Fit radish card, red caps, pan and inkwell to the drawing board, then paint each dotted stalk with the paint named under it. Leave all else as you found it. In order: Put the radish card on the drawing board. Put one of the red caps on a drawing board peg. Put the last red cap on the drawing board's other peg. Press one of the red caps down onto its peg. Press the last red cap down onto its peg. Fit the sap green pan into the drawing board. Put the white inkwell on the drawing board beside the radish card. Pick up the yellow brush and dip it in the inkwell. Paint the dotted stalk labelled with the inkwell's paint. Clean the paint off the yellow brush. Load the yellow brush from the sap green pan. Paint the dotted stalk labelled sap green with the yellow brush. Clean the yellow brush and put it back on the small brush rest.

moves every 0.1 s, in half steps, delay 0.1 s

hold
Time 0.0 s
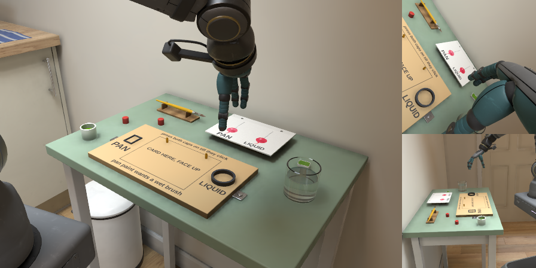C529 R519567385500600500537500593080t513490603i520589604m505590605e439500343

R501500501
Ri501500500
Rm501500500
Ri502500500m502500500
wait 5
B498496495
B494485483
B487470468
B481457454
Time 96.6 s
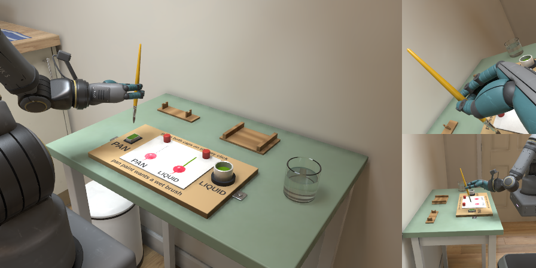C529 R466582444546522586588500453004t513534605i517550606m504551605e414515366

hold
hold
hold
hold
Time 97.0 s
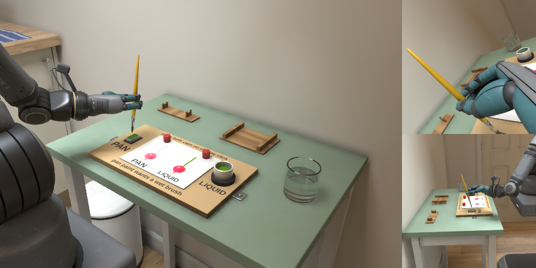C529 R465585444545522586588500453004t513534605i517550606m504551605e414517367

hold
hold
R503496499
hold
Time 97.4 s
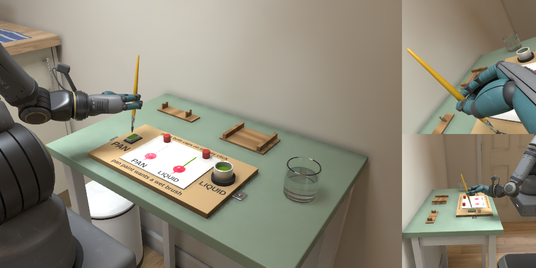C529 R465585444545522586588500453004t513534605i517550606m504551605e414516367

hold
hold
hold
R501506498503498499500
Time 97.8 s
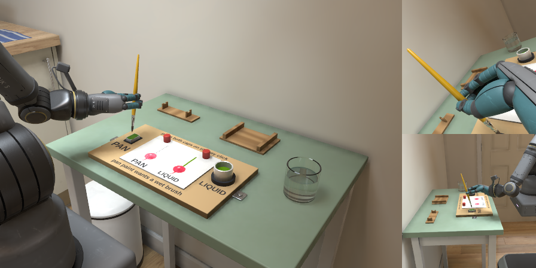C529 R465584444545522586589500453004t513534605i517550606m504551605e414516367

R501514498
R501520498
R503520499e484520509
R505516503
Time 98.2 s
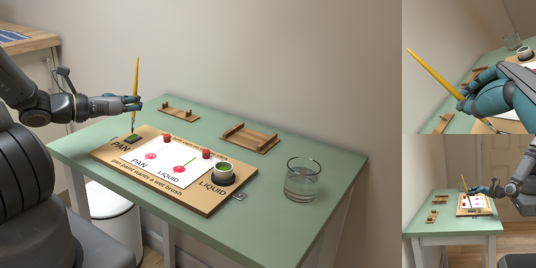C529 R465587444545521587589500454004t513534605i517550606m504551605e412518368

R506510506
R505506503500500500500
R503502499
R498502492
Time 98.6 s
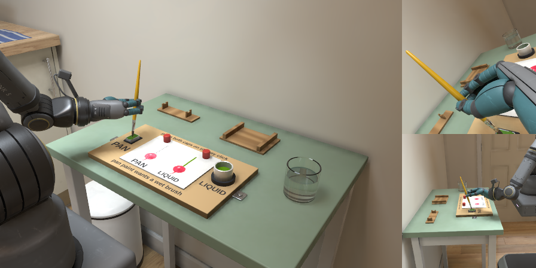C529 R466588445545520587589500454004t513534605i518550606m504551605e411520369

R494502490
hold
R499502497
R504502505
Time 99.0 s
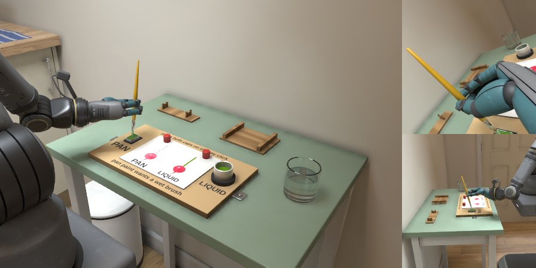C529 R465588444545520587589500454004t514534605i518550606m504551605e411519368

R507502508
hold
R504502502
R500502496
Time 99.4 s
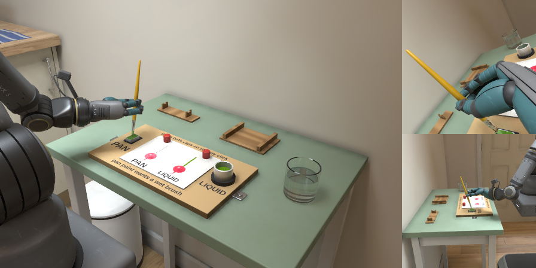C529 R466588445545520587589500454004t514534605i518550606m504551605e411520369

R496502491
R496502491
hold
R504502502
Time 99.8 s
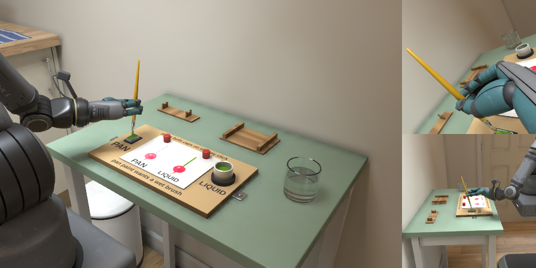C529 R465588444545520587589500454004t514534605i518550606m504551605e411519368

R506502506
R507502508
hold
R501502498
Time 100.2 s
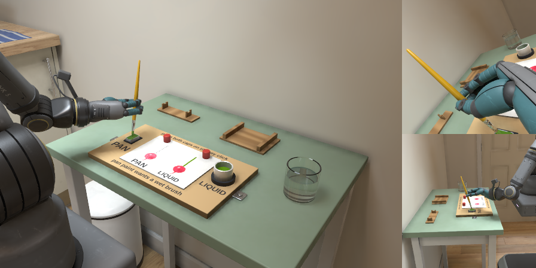C529 R466588445545520587589500454004t514534605i518550606m504551605e411520369

R498502492
R496502491
R495502493
R499502497
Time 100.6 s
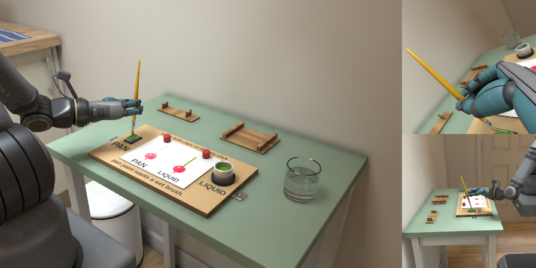C529 R465588444545520587589500454004t514534605i518550606m504551605e411519368

R504502502
hold
hold
hold
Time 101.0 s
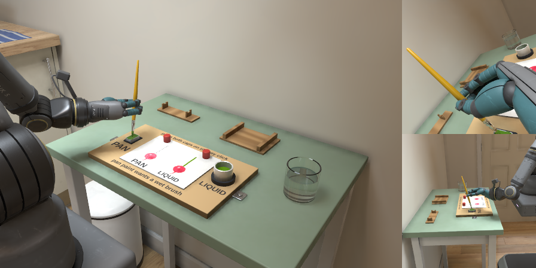C529 R465588444545520587589500454004t514534605i518550606m504551605e411519368

R502502501
hold
hold
R503494499
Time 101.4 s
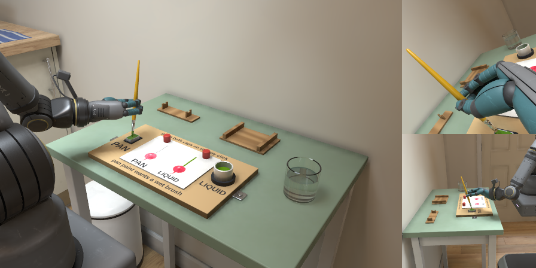C529 R465588444545520587589500454004t514534605i518550606m504551605e411519369

R504484497
R516470493494504503500
R529462484489508508500
R552464472479512513500
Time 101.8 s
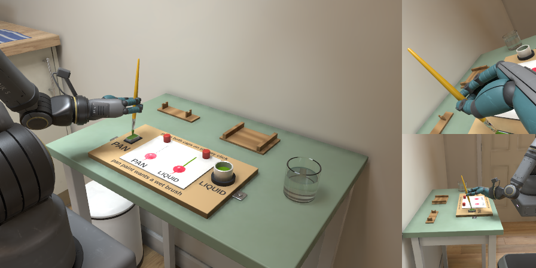C529 R466585444545522586588500453004t513534605i518550606m504551605e414516366

R571474462472516519500
R584492455468518521500
R587510454465520522500
R574528461469518519500
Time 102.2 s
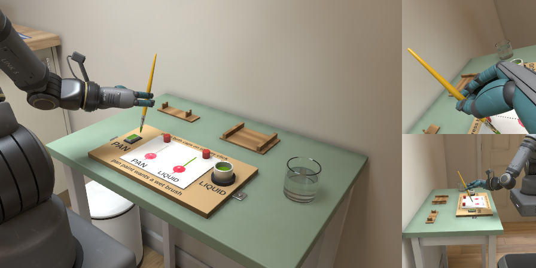C529 R477582438550539578584501446004t513534605i517550606m504551605e425508362

R558536470474514518500
R535530483483508511500
hold
hold
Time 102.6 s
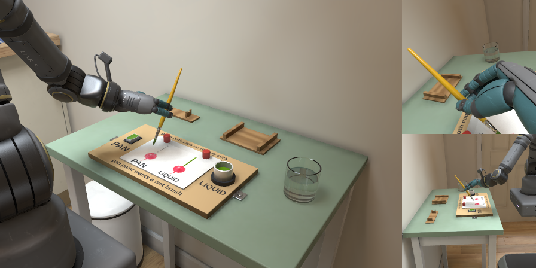C529 R486588433551554567580500440004t513534605i517550606m504551605e428508364

hold
hold
R501506498
R501514498e485510510
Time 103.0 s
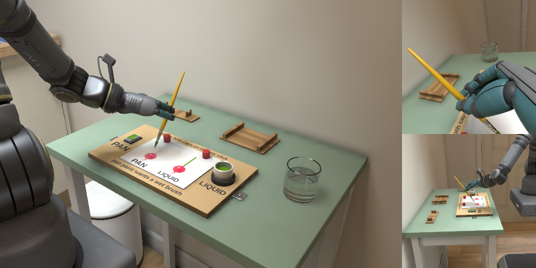C529 R486588432551554567580499440004t513534605i517550606m504551605e428508364

R501520498
R500520500
R504516502
R506512506
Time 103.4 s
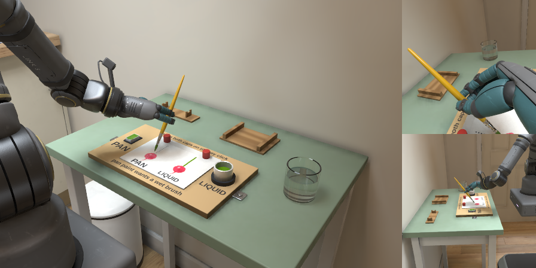C529 R486591432551554567580500440004t513534605i517550606m504551605e425510366

R510508510
R515504515
R517502519
R516500520
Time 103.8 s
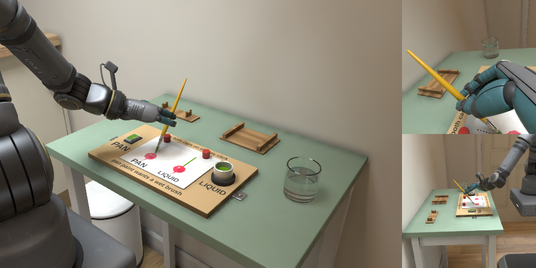C529 R488592434551554567580499440004t513534605i517550606m504551605e425512368

R516500520
R516498520
R517500519
R517498519
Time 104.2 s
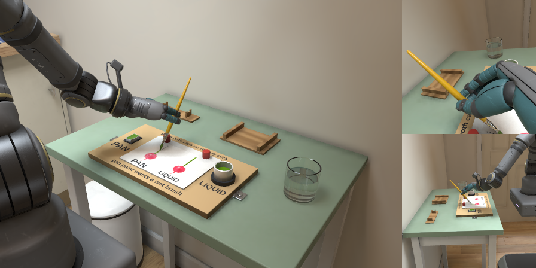C529 R490593437551554567580499440004t513534605i517550606m504551605e425513371

R519500520
R516498520
R515498518
R513496514
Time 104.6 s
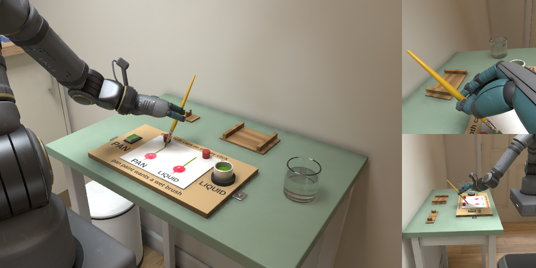C529 R493592441551554567580499440004t513534605i517550606m504551605e426514373

R508488507
R503480499
R499468497
R500464496
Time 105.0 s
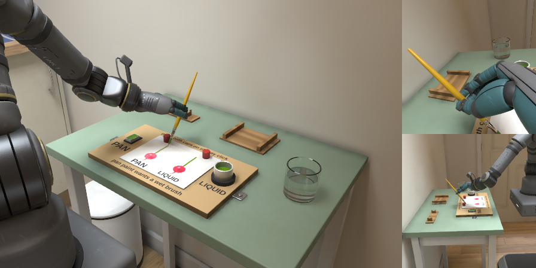C529 R493590442551554567580499440004t513534605i517550606m504551605e427513372

R501472498
hold
hold
hold
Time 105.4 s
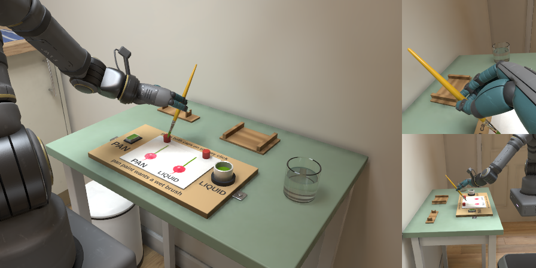C529 R493586442551554567580500440004t513534605i517550606m504551605e428511370

hold
R511476492
R522452485501500498500
R539430471504502497500
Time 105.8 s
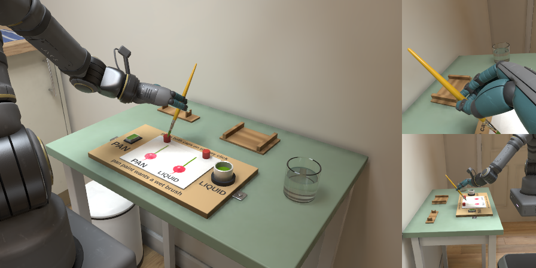C529 R494585441551554567580499440004t513534605i517550606m504551605e430510368

R553424461505502496500
R571434450506500494500
R587450441507500495500
R601472432507500495500e539478453
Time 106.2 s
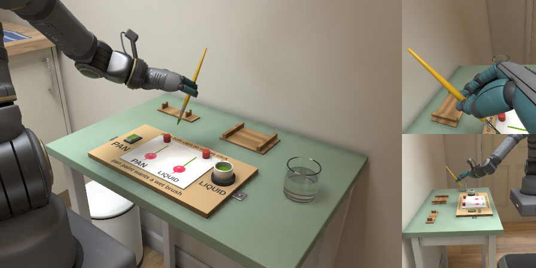C529 R502573435552551568580499439004t513534605i517550606m504551605e437504358

R609486426506500497500e536486463
R614494421505500496500
R618498419505500496500
R618498419506500494500
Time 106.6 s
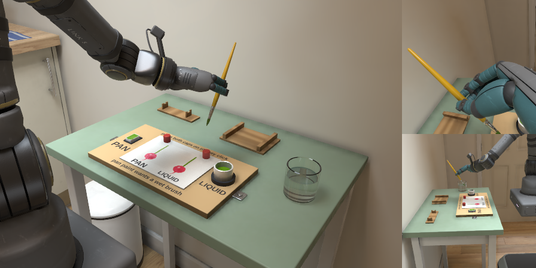C529 R520570423553548570580499440004t513534605i517550606m504551605e443501353

R617498420507500495500
R616498422507500495500
R616498422507500495500
R613502423
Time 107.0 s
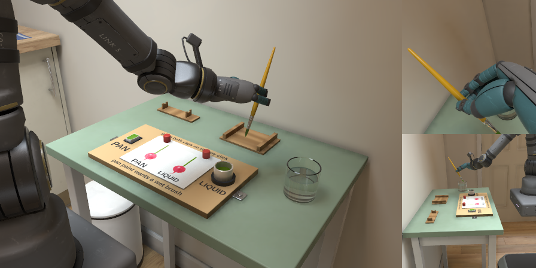C529 R541570409555543572580499440004t513534605i517550606m504551605e447502354

R607506426505500496500
R593514435
R575516447504500497500
R549514465
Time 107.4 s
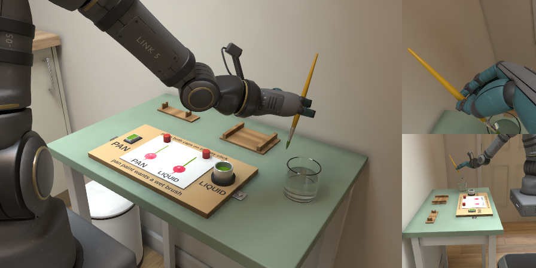C529 R556571399556540573580499440004t513534605i517550606m504551605e454504360

hold
hold
hold
hold
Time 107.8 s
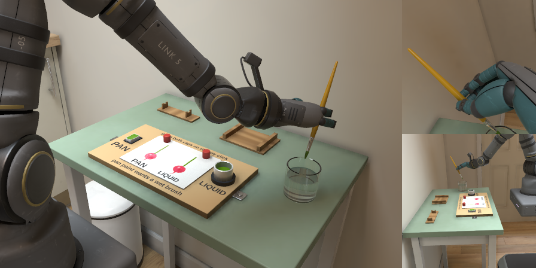C529 R560572396556539573580499440004t513534605i517550606m504551605e456505360

R500518500
R499538502501502498500
R499560502
R500570500
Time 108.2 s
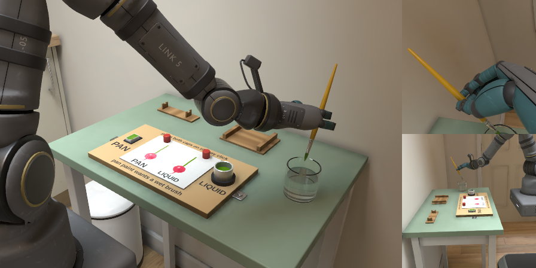C529 R560575396556539573579499439004t513534605i517550606m504551605e458507364

R504566497
R506554494
R504534497
R497516501
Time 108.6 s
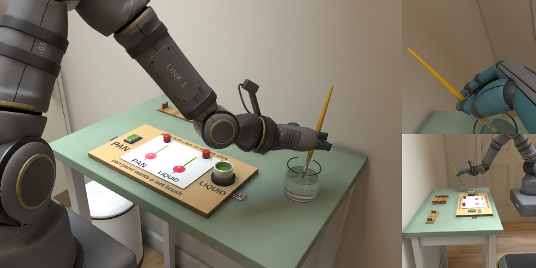C529 R560586396557538573579499439004t513534605i517550606m504551605e462512371

R492504507
R492500507
R500500500
R508500493
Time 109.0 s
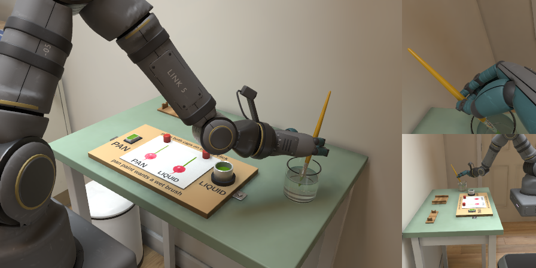C529 R559587396557538573579499439004t513534605i517550606m504551605e461512371

R508500493e503504504
R503498499e497502505
R494498506
R491500509
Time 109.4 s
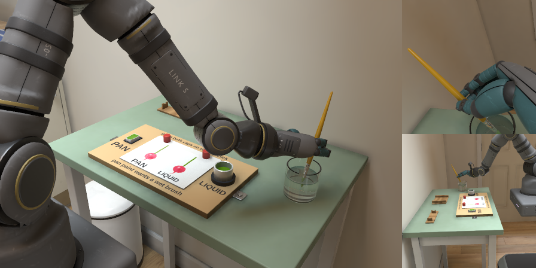C529 R560587396557539573579499439004t513534605i517550606m504551605e461512372

R500500500
R508500493
R510500494
R504500497
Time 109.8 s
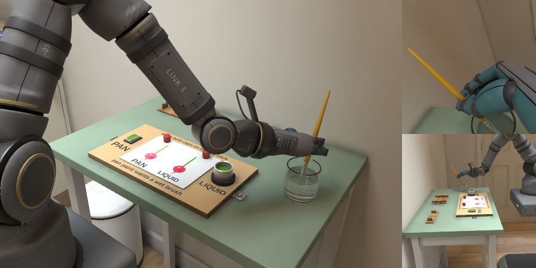C529 R560587396557539573579499439004t513534605i517550606m504551605e462512372

R494500506
R491500509
R495498504
R504500497
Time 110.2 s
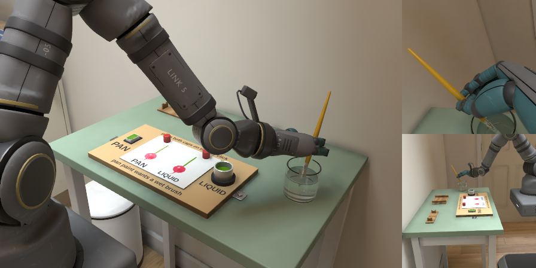C529 R559587397557538573579499439004t513534605i517550606m504551605e461512372

hold
hold
hold
hold
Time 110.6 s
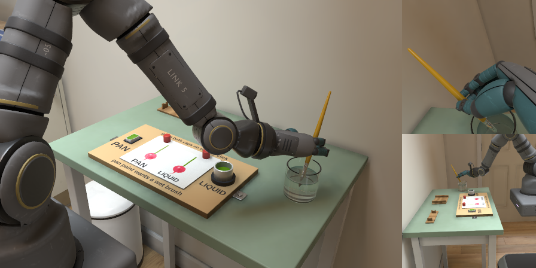C529 R560587396557539573579499439004t513534605i517550606m504551605e461512372

hold
hold
R500500500
hold
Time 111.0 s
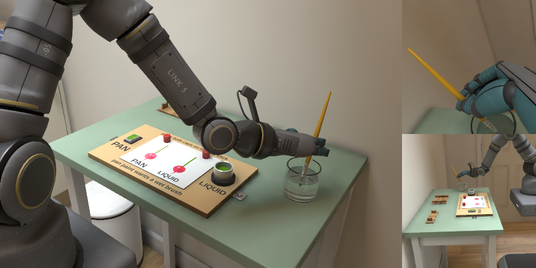C529 R560587396557539573579499439004t513534605i517550606m504551605e461512372

hold
R500482500
R500464500
R500442500500498500500
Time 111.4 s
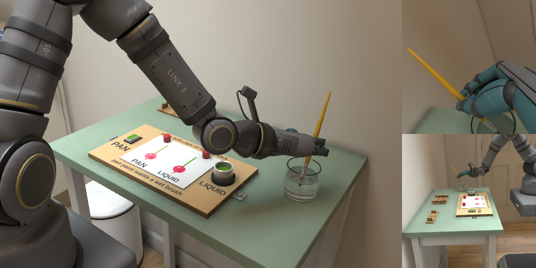C529 R560585396557539573579499439004t513534605i517550606m504551605e460511370

R497432505497496501500
R487430523491490500500
R476436548485482499500
R458454580475472495500
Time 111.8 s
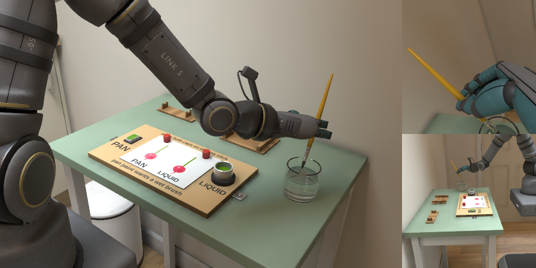C529 R559575398554540573581497441004t513534605i517550606m504551605e456505362

R445472604468464496500e463492493
R433490621462458495500
R429502630462456495500
R423510631460454494500
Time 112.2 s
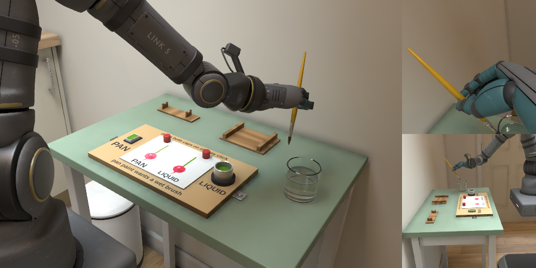C529 R548571417539554574592485463004t513534605i517550606m504551605e450505362

R421514632460454494500
R418516628459454496500
R417518626459454496500
R415520625459452496500
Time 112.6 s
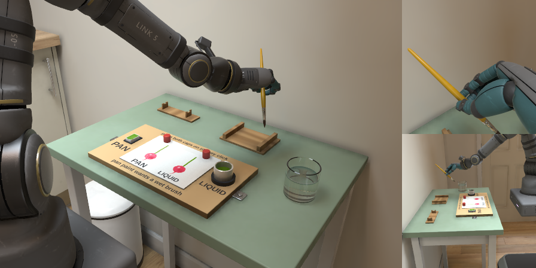C529 R536574436524568569597478488004t513534605i517550606m504551605e445507368

R412522623457450495500
R409524624457450495500
R408524621455450494500
R408524618455450494500
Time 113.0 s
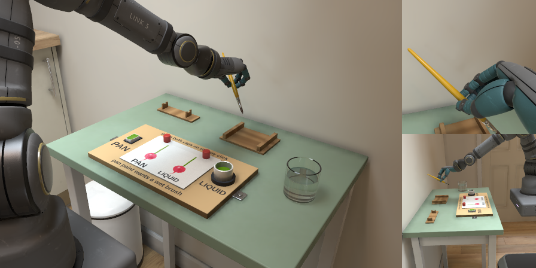C529 R521578455509583555595476520004t513534605i517550606m504551605e443512374

R407526615455450494500
R405530610455448494500
R409540603455448496500
R418560583455448496500
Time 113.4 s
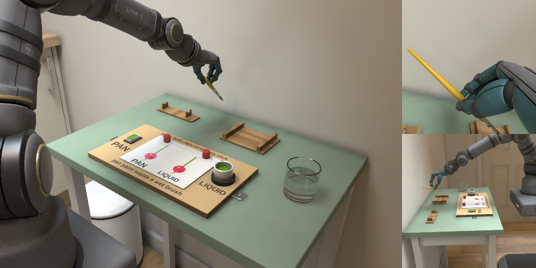C529 R503584476499595530582483555004t513534605i517550606m504551605e445519382

R432580561456450496500
R448592536463456496500
R464590519470464497500
R480564507480476498500
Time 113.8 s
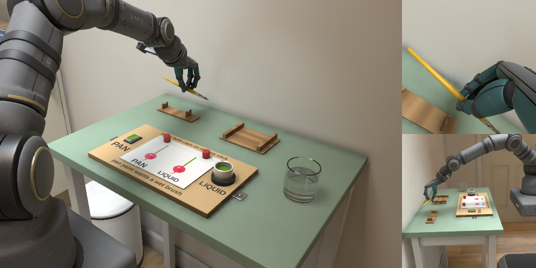C529 R494596483497600509566495575004t513534605i517550606m504551605e449528390

hold
R498512499
hold
hold
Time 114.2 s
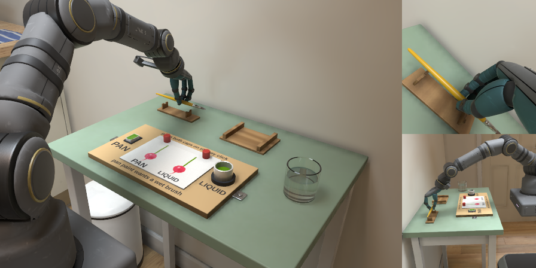C529 R492603483497600502560500580004t513534605i517550606m504551605e451531391

hold
R501504498500502500500
R501512498
R501518498498502499500
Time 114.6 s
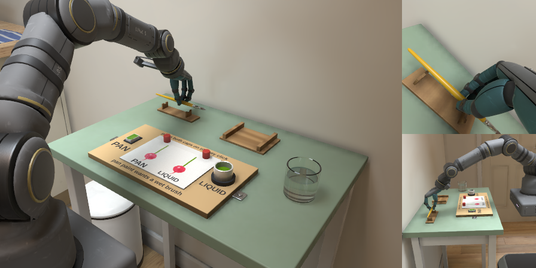C529 R492603483497600502560500580004t513534605i517550606m504551605e450531391

R501520498
R501518498
R500516500
R500510500
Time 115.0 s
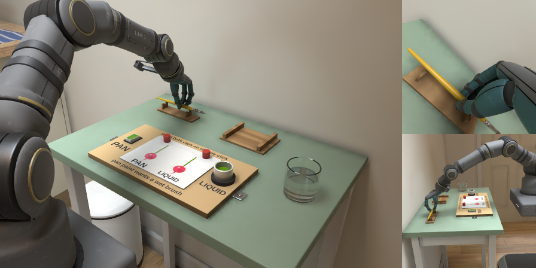C529 R492606483497600501561500579004t513534605i517550606m504551605e450532392

hold
hold
R501500498
hold
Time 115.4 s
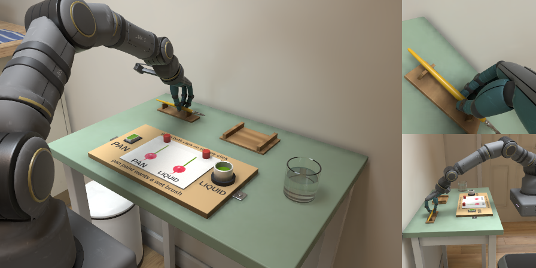C529 R492607483497600501561500579004t513534605i517550606m504551605e450533392

hold
Rt499502499i500496499m500499500
Rt500499500i500499500m500499500
Ri500501500m500501500
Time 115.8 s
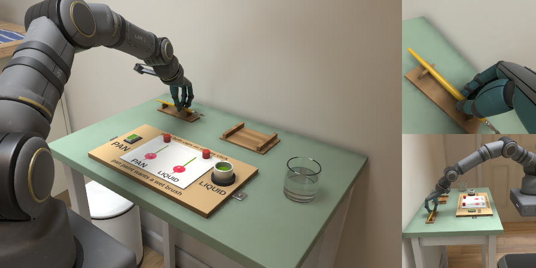C529 R492608483497600502561500579006t513533605i518551606m504551605e450533392

Rt500499500i500502500m500502500
Rt500499500i500503500m500503500
Rt500498500i499503500m500503500
Rt500492500i500505500m500506500
